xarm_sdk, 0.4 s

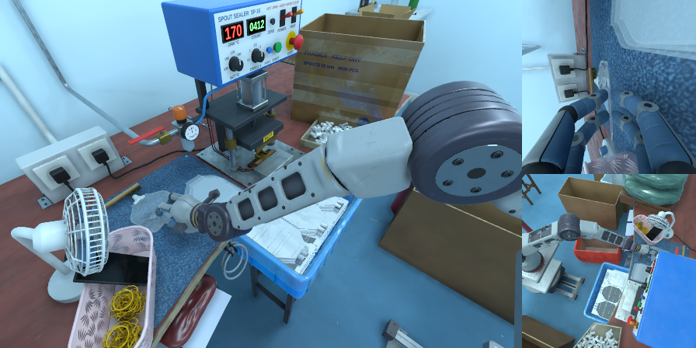R 1156 331 800, 88 13 -46, -45 -6 -89, 0, tips 18 -8 148, 18 7 149, -18 8 149, -18 -7 149. Camera 704 478 1310, 46 -56 -69, -78 -63 -1
arm.set_servo_cartesian([1156.2, 330.8, 800.4, -117.2, 0.0, -81.9])
arm.set_gripper_position(0)
arm.move_thumb(18.3, -7.6, 148.2)
arm.move_index(18.4, 7.4, 148.6)
arm.move_middle(-18.4, 8.3, 149.1)
arm.move_ring(-18.4, -7.2, 148.9)

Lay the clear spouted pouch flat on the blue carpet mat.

arm.set_servo_cartesian([1152.8, 330.0, 803.5, -117.7, -0.1, -81.9])
arm.set_gripper_position(376)
arm.move_thumb(18.3, -37.3, 146.9)
arm.move_index(18.4, 40.9, 146.5)
arm.move_middle(-18.4, 41.3, 146.7)
arm.move_ring(-18.4, -41.4, 146.5)
